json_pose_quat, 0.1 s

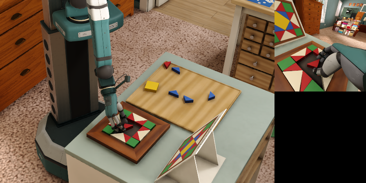R 639 -88 37, 41 35 -84, 68 -73 2, 33, tips 15 23 124, 25 72 125, 6 70 125. Base. Camera 1789 -756 1352, -64 41 -65, 51 86 4
{"arm": {"position": [0.639, -0.088, 0.037], "rotation": [0.093, -0.892, -0.355, -0.265], "gripper": 0.033, "thumb": [0.015, 0.023, 0.124], "index": [0.025, 0.072, 0.125], "middle": [0.006, 0.070, 0.125]}, "base": [0.000, 0.000, 0.000]}

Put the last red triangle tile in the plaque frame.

{"arm": {"position": [0.639, -0.088, 0.038], "rotation": [0.094, -0.891, -0.356, -0.265], "gripper": 0.036, "thumb": [0.015, 0.021, 0.124], "middle": [0.006, 0.072, 0.125]}, "base": [0.000, 0.000, 0.001]}
